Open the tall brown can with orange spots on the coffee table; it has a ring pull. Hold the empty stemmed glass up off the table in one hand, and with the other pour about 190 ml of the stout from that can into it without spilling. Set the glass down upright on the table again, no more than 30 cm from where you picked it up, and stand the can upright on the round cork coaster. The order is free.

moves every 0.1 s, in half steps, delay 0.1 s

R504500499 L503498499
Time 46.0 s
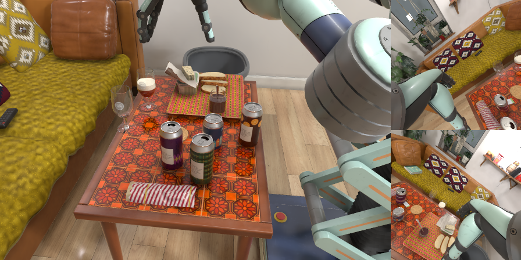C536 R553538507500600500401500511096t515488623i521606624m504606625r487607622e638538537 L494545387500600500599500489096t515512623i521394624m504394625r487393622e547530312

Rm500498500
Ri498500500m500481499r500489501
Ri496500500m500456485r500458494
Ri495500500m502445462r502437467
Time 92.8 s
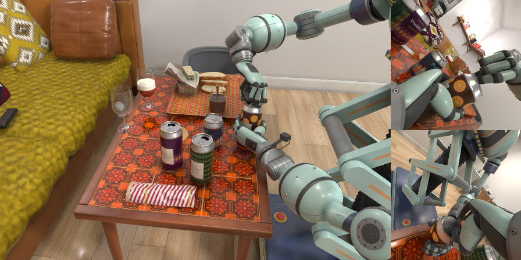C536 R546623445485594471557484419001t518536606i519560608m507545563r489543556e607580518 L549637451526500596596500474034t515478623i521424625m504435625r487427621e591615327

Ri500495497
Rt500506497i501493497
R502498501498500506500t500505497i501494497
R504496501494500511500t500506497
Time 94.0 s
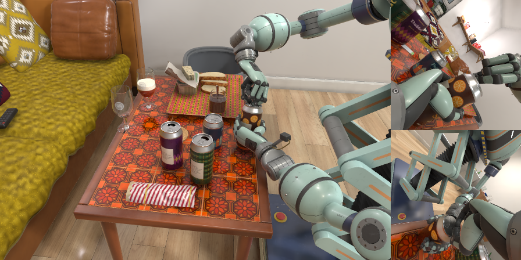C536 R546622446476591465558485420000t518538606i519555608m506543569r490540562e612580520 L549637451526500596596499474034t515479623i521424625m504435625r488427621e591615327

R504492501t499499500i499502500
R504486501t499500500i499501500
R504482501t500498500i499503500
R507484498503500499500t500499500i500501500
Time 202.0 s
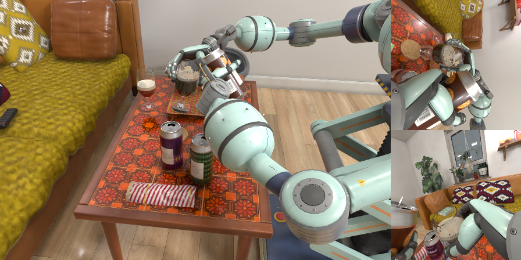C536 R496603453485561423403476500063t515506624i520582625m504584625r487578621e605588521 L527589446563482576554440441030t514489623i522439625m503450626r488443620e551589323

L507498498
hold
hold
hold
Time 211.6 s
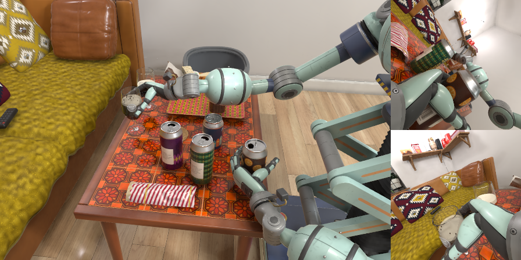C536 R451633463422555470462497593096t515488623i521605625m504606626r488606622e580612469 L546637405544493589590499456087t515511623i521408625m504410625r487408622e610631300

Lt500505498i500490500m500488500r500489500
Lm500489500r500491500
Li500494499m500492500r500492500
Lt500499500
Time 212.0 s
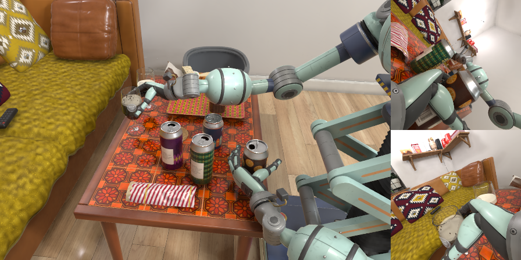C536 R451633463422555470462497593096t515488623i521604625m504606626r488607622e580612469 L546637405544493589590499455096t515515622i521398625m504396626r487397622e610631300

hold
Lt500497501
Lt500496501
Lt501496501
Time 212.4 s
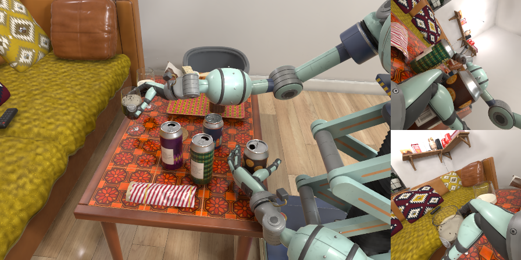C536 R451633463422555470462497593096t515488623i521604625m504606626r488607622e580612469 L546637405544493589590499456096t515514622i521396625m504394626r487393622e610631300

Lt501496501
Lt501496501
Lt500496501
Lt500498500
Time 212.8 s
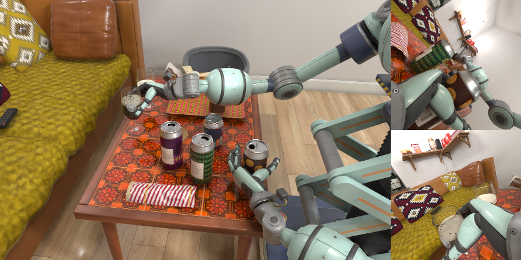C536 R451633463422555470462497593096t515488623i521604625m504606626r488607622e580612469 L546637405544493589590499455096t516509623i521396625m504394626r487393622e610631300

hold
hold
hold
hold
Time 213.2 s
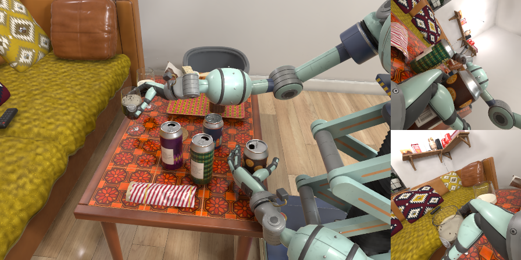C536 R451633463422555470462497593096t515488623i521604625m504606626r488607622e580612469 L546637405544493589590499456096t516507623i521396625m504394626r487393622e610631300

hold
hold
Lt499499501
hold
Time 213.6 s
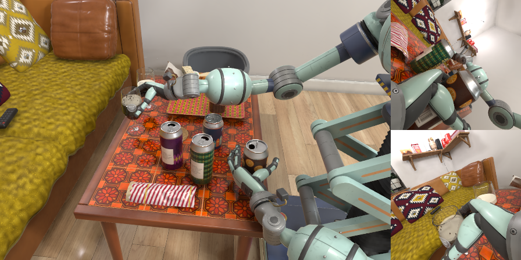C536 R451633463422555470462497593096t515488623i521604625m504606626r488607622e580612469 L546637405544493589590499456096t516508623i521396625m504394626r487393622e610631300

hold
hold
Lt500500499
Lt500501499
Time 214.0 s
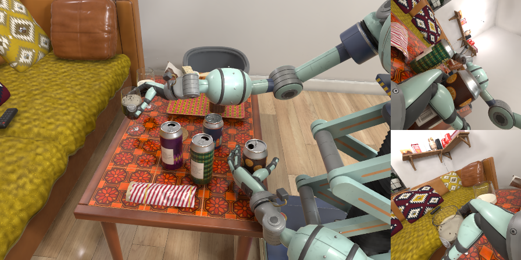C536 R451633463422555470462497593096t515488623i521604625m504606626r488607622e580612469 L546637405544494589590499456096t515507624i521396625m504394626r487393622e610631300

hold
Lt500500501
Lt500499501
hold
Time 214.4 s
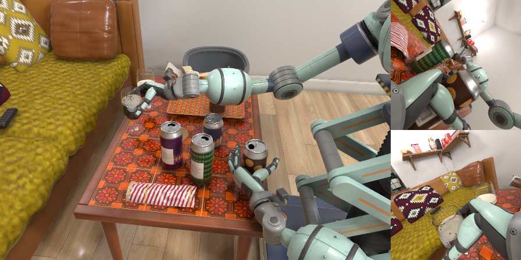C536 R451633463422555470462497593096t515488623i521604625m504606626r488607622e580612469 L546637405544493589590499456096t515508624i521396625m504394626r487393622e610631300

Lt500499500
Lt500501499
hold
hold
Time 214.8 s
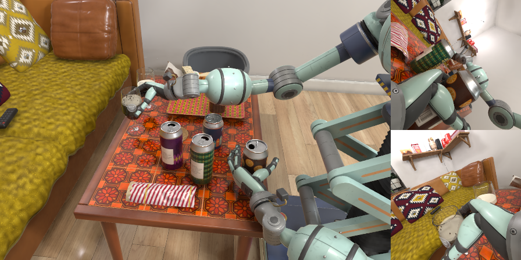C536 R451633463422555470462497593096t515488623i521604625m504606626r488607622e580612469 L546637405544493589590499456096t515508623i521396625m504394626r487393622e610631300

Lt501499500
hold
hold
hold
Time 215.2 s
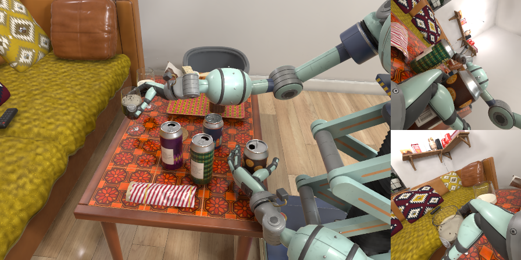C536 R451633463422555470462497593096t515488623i521604625m504606626r488607622e580612469 L546637405544493589590499455096t516507623i521396625m504394626r487393622e610631300

hold
hold
hold
L499498502
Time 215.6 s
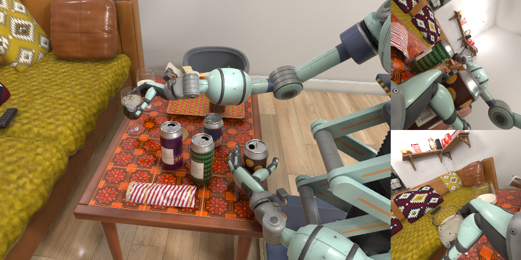C536 R451633463422555470462497593096t515488623i521604625m504606626r488607622e580612469 L546637405544493589590499455096t516507623i521396625m504394626r487393622e610631300

hold
hold
Lt499500500
hold
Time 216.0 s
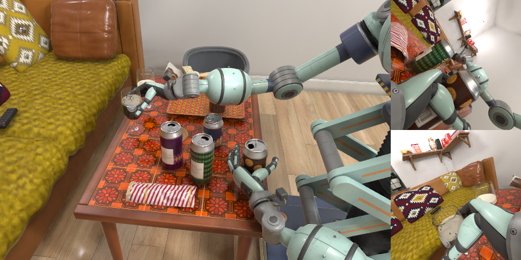C536 R451633463422555470462497593096t515488623i521604625m504606626r488607622e580612469 L545637406544493589590499456096t516507623i521396625m504394626r487393622e610631301

hold
hold
hold
hold
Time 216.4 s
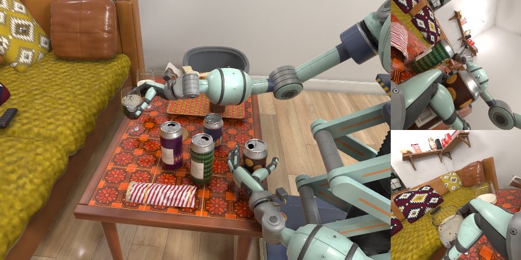C536 R451633463422555470462497593096t515488623i521604625m504606626r488607622e580612469 L545637406544494589590499456096t516507623i521396625m504394626r487393622e610631301

hold
hold
hold
hold
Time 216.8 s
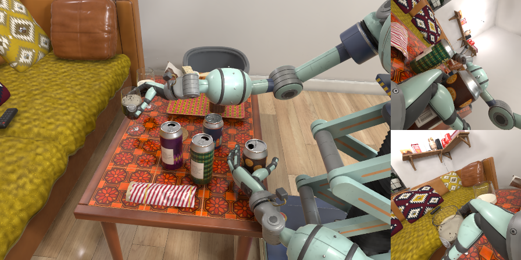C536 R451633463422555470462497593096t515488623i521604625m504606626r488607622e580612469 L545637406544494589590499456096t516507623i521396625m504394626r487393622e610631301

hold
hold
hold
hold
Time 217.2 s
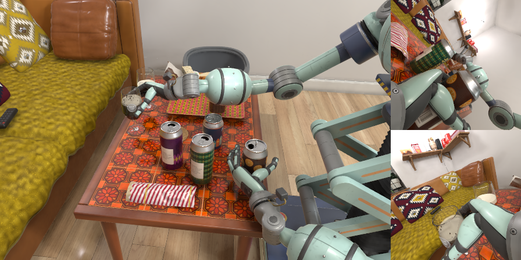C536 R451633463422555470462497593096t515488623i521604625m504606626r488607622e580612469 L545637406544494589590499456096t516507623i521396625m504394626r487393622e610631301

hold
hold
hold
hold
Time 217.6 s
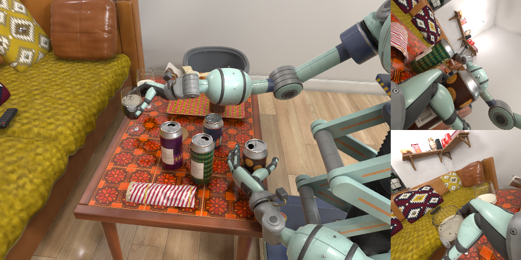C536 R451633463422555470462497593096t515488623i521604625m504606626r488607622e580612469 L545637406544494589590499456096t516507623i521396625m504394626r487393622e610631301

hold
hold
hold
hold
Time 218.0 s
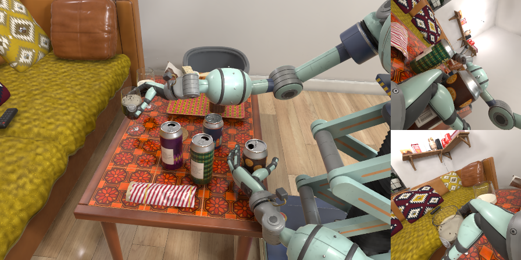C536 R451633463422555470462497593096t515488623i521604625m504606626r488607622e580612469 L545637406544494589590499456096t516507623i521396625m504394626r487393622e610631301

hold
hold
hold
hold
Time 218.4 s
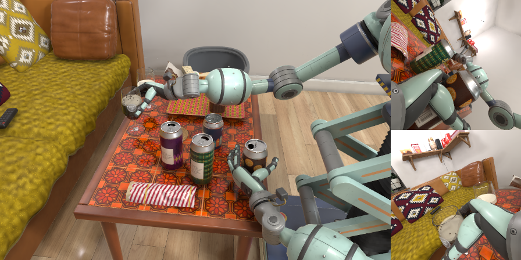C536 R451633463422555470462497593096t515488623i521604625m504606626r488607622e580612469 L545637406544494589590499456096t516507623i521396625m504394626r487393622e610631301

hold
hold
hold
hold
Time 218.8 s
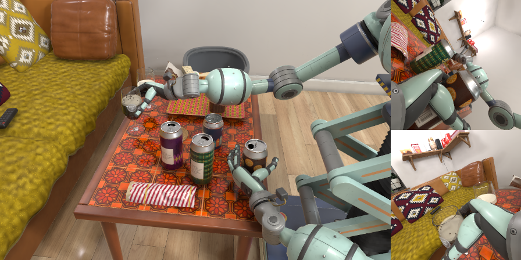C536 R451633463422555470462497593096t515488623i521604625m504606626r488607622e580612469 L545637406544494589590499456096t516507623i521396625m504394626r487393622e610631301

hold
hold
hold
hold
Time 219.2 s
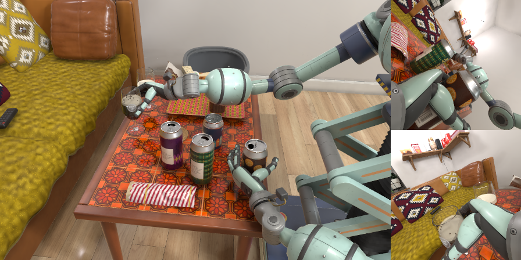C536 R451633463422555470462497593096t515488623i521604625m504606626r488607622e580612469 L545637406544494589590499456096t516507623i521396625m504394626r487393622e610631301

hold
hold
hold
hold
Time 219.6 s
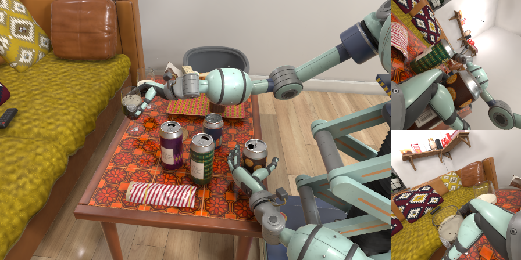C536 R451633463422555470462497593096t515488623i521604625m504606626r488607622e580612469 L545637406544494589590499456096t516507623i521396625m504394626r487393622e610631301

hold
hold
hold
hold
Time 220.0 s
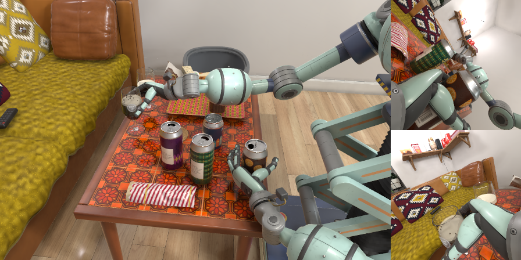C536 R451633463422555470462497593096t515488623i521604625m504606626r488607622e580612469 L545637406544494589590499456096t516507623i521396625m504394626r487393622e610631301

hold
hold
hold
hold
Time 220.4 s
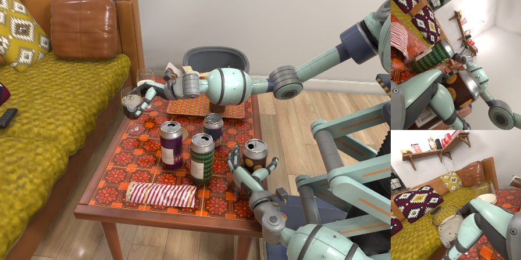C536 R451633463422555470462497593096t515488623i521604625m504606626r488607622e580612469 L545637406544494589590499456096t516507623i521396625m504394626r487393622e610631301

hold
hold
hold
hold
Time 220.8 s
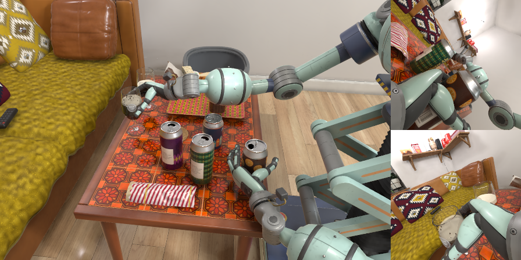C536 R451633463422555470462497593096t515488623i521604625m504606626r488607622e580612469 L545637406544494589590499456096t516507623i521396625m504394626r487393622e610631301

hold
hold
hold
hold
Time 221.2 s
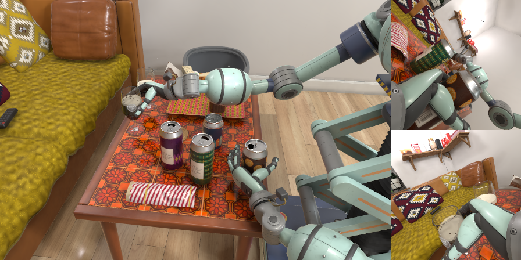C536 R451633463422555470462497593096t515488623i521604625m504606626r488607622e580612469 L545637406544494589590499456096t516507623i521396625m504394626r487393622e610631301

hold
hold
hold
hold
